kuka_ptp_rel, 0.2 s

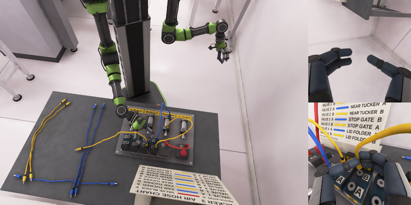R joints 8 4 71 91 -46 -8, 681 -209 117, 99 -3 -17, -2 -100 6, 0, tips 0 -9 126, 12 6 134, -12 9 131. L joints 64 -9 120 20 -99 -74, 384 479 199, 87 -17 -47, -44 21 -88, 31, tips 0 24 129, 12 -24 130, -12 -24 130. Torso joints 735. Base. Camera 963 -308 1073, -46 22 -86, 39 92 2

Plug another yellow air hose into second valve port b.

R: PTP_REL {A1 -0.03, A2 0.54, A3 -1.24, A4 0.68, A5 0.00, A6 -0.97}
L: GRIP(31.1)
